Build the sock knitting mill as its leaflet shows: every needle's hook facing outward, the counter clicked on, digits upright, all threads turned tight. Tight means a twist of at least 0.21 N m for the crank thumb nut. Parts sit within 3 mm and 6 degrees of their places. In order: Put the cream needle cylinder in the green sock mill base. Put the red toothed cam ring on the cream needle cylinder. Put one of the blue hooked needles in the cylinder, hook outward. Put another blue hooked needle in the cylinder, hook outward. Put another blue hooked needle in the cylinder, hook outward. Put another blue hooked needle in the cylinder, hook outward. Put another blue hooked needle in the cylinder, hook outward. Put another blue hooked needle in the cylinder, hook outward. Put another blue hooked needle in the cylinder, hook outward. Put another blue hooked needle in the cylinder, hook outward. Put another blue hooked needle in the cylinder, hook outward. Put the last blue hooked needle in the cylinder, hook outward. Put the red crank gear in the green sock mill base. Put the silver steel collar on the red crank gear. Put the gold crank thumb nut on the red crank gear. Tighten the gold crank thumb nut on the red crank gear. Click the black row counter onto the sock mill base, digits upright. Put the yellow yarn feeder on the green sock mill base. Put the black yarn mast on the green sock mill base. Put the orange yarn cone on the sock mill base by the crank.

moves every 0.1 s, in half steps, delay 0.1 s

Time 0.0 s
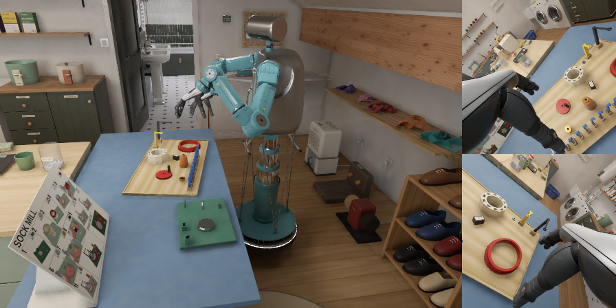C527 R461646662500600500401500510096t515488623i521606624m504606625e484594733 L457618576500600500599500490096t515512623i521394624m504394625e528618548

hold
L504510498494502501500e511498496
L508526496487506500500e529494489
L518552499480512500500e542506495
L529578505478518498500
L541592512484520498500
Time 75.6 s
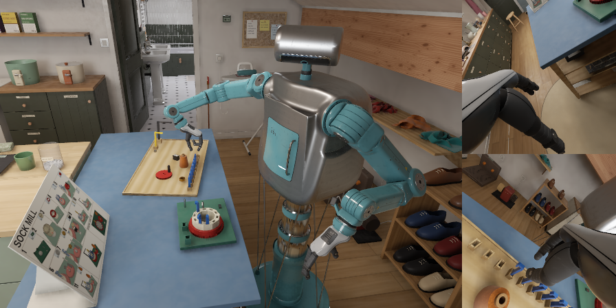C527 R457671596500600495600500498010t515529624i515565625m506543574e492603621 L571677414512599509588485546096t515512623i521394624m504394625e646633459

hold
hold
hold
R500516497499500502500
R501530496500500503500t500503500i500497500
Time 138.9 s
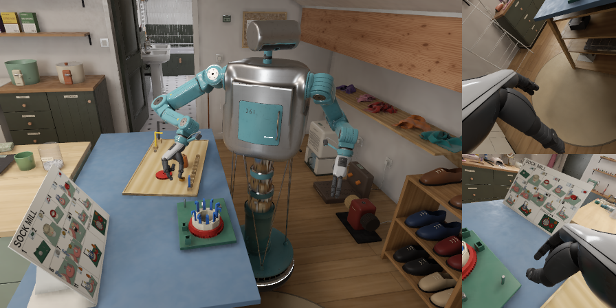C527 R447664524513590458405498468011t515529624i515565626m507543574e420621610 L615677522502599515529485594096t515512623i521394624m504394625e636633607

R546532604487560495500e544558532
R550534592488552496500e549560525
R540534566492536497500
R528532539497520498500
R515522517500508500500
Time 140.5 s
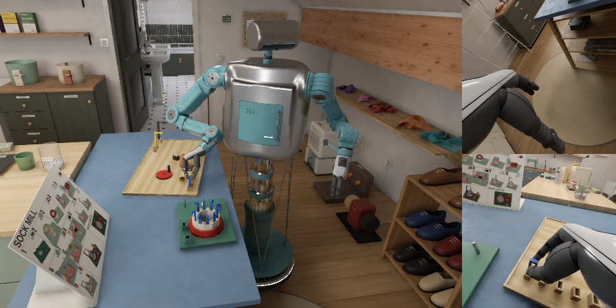C527 R457680544499584447400500503000t515535625i516556626m507543574e433635620 L615677522502599515529485594096t515512623i521394624m504394625e636633607

R502496501t500506499i501494499
R500484500t500503499i500496499
R500470500t501508497i501492497m500500499
R500464500t502512496i502488495m500500497e490492490
R500466500t502514495i503486494
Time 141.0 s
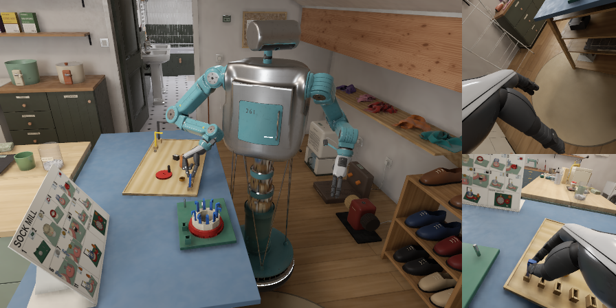C527 R457674544499585447400500503000t515537624i516553626m507543573e432634619 L615677522502599515529485594096t515512623i521394624m504394625e636633607

R498478499t501511496i502489496m500500497
Rt501507498i501494498m500500497
Rm500500497
Ri501492497m500500497
R498498499m500500497
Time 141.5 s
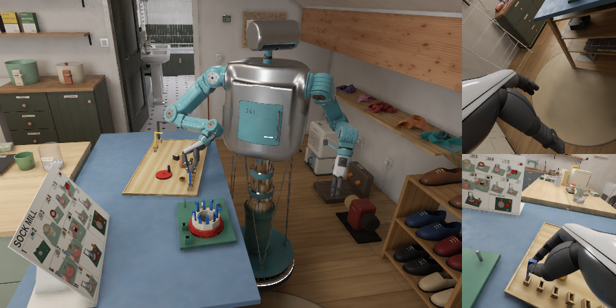C527 R457672544499585447400500503000t515537624i517553626m507544568e431634619 L615677522502599515529485594096t515512623i521394624m504394625e636633607

R489488491500496500500
R473474479500490500500t502507498i501493498m500500497
R452468457502478501500
R434468435502468501500
R427470418500460503500t501508498i501492497m500501499
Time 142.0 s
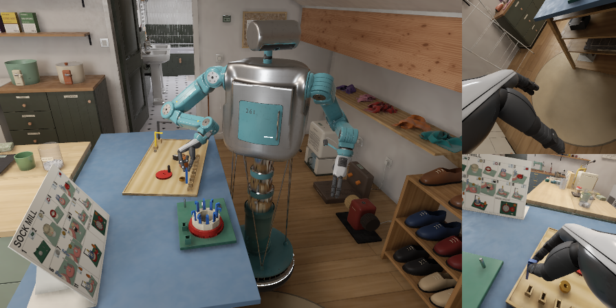C527 R450666537504585447400499491000t515537624i517553626m507544565e423624618 L615677522502599515529486594096t515512623i521394624m504394625e636633607

R430472407502452504500t501509497i501491496m500501499e452420490
R443472397502444504500t501511497i501490496m500501499
R458474391500438503500t502512496i502489496
R482480390500434503500t502513495i502487495
R506482388499432504500m500500499
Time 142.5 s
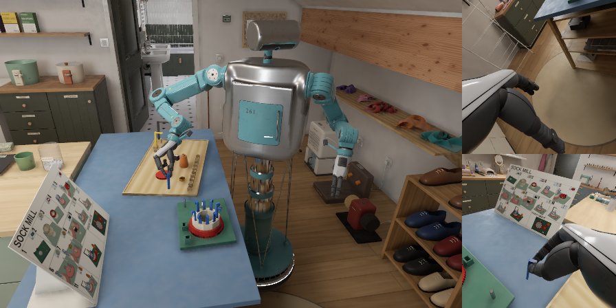C527 R436659508528587459420497440000t515538624i517554626m507545563e415611611 L615677522502599515529485594096t515512623i521394624m504394625e636633607

R534486392498432503500t502512496
R557492397498434503500
R579500409498440503500
R593504423498446503500
R596512438498454503500e531508415
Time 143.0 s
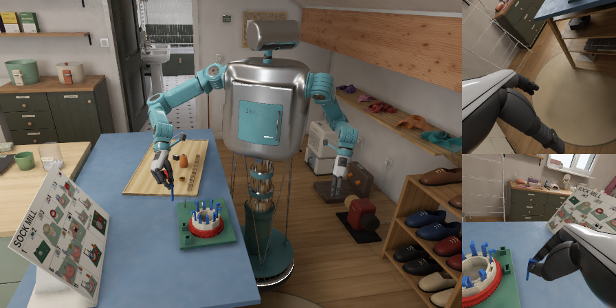C527 R452658484544587479465495407000t515538624i516553626m507545563e420614587 L615677522502599515529485594096t515512623i521394624m504394625e636633607

R591518452496462502500e533508429
R567522469497474500500
R544522483499486502500
R521516493
R507506498500498500500
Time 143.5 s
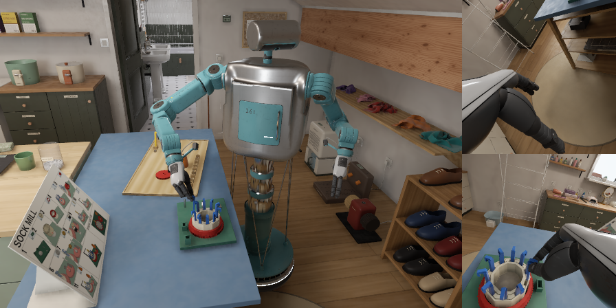C527 R468663477546588487485493401000t515538624i516553626m507545563e426616576 L615677522502599515529485594096t515512623i521394624m504394625e636633607

hold
hold
R499500502502502497500
R498500503505502497500
R498502503508502496500
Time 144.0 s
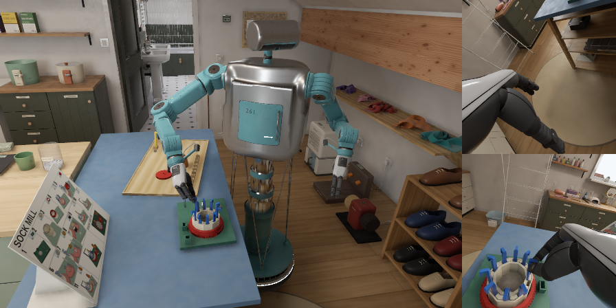C527 R468663477547587488485494401000t515538624i516553626m507545563e426616576 L615677522502599515529485594096t515512623i521394624m504394625e636633607

R498502503507502498500
R499500502504502498500
hold
R500500500
hold
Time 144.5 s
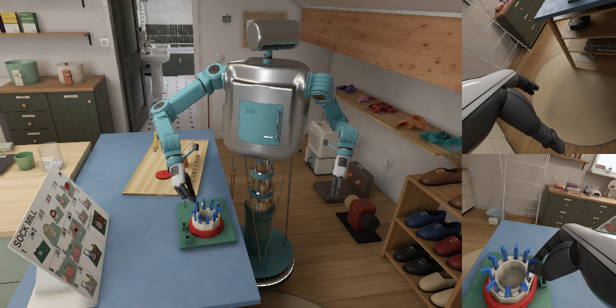C527 R468663477549587491484499401000t515538624i516553626m507545563e426616575 L615677522502599515529485594096t515512623i521394624m504394625e636633607

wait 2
R500500500497498500500
R500500500493496502500
R500502500492496501500
R500506500
R500510500
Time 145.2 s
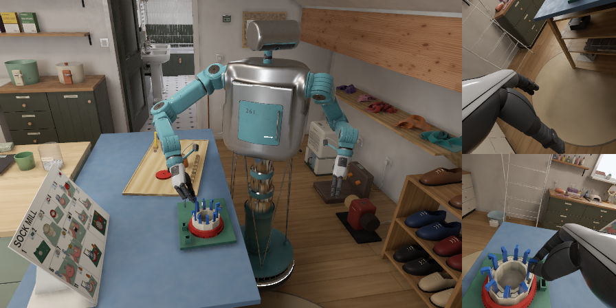C527 R468664477548587488486494401000t515538624i516553626m507545563e426617576 L615677522502599515529485594096t515512623i521394624m504394625e636633607

R500514500
R500514500
R500500500
hold
hold
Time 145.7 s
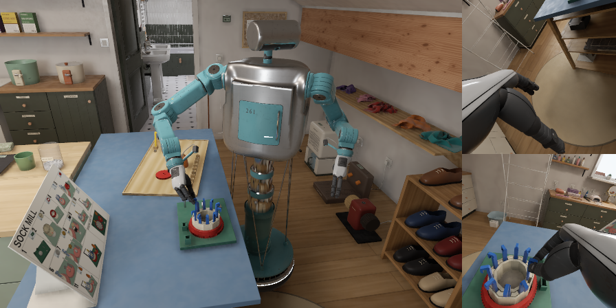C527 R468665477548587488486494401000t515538624i516553626m507545563e426617576 L615677522502599515529485594096t515512623i521394624m504394625e636633607

hold
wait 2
R500500500
R500496500
R499490502
hold
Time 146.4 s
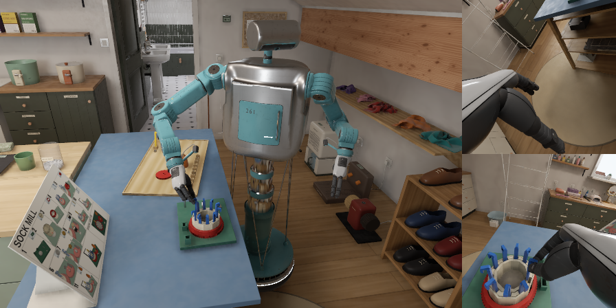C527 R468664477548587488486494401000t515538624i516553626m507545563e426617576 L615677522502599515529485594096t515512623i521394624m504394625e636633607

hold
hold
R503500500499500502500
R506500499494498505500
R506502499492498504500
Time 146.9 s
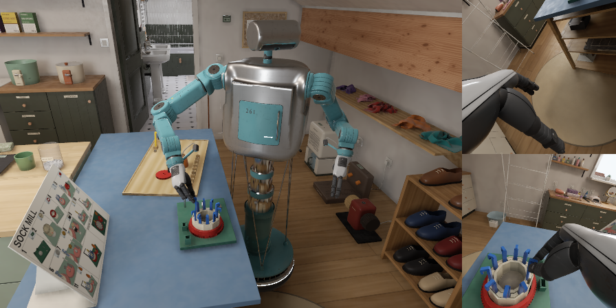C527 R468663477547587486487492401000t515538624i516553626m507545563e426617577 L615677522502599515529485594096t515512623i521394624m504394625e636633607

R503506500
R500510500
R500512500
R500512500
R500516503
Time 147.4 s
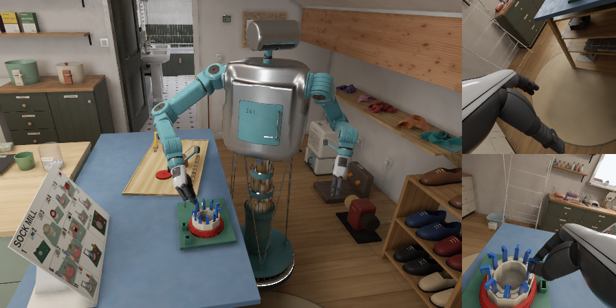C527 R468665477547587484487489401000t516538624i516553626m507545563e427618577 L615677522502599515529486594096t515512623i521394624m504394625e636633607

R500500500
hold
R500498500
hold
hold
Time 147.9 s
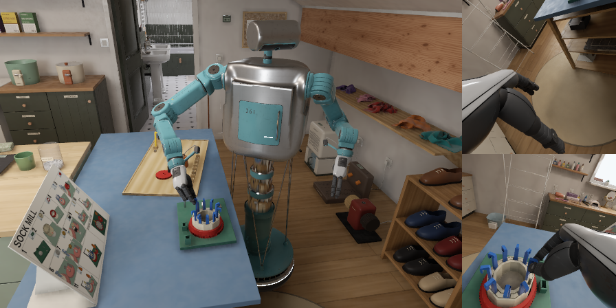C527 R468665477547587485487490401000t516538624i516553626m507545563e426618577 L615677522502599515529485594096t515512623i521394624m504394625e636633607

R500500500
R500502500
R500504500
R500504500
R502506501
hold
